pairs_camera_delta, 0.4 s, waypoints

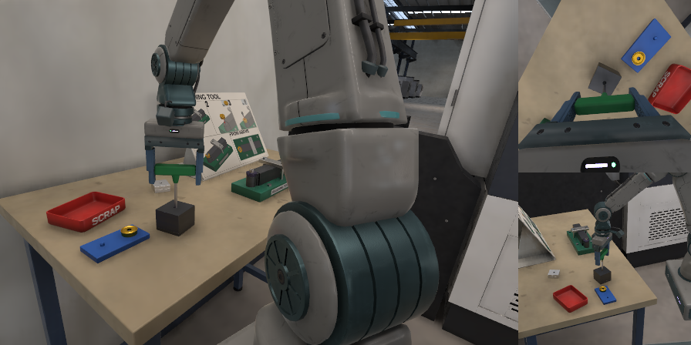R -178 12 600, -10 94 33, -98 -4 -19, 83. Base. Camera 338, 8 -94 -32

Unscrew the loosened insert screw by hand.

position x=+0 y=+0 z=+0 rotation rx=+0.1 ry=-0.6 rz=-0.2 grip=+27
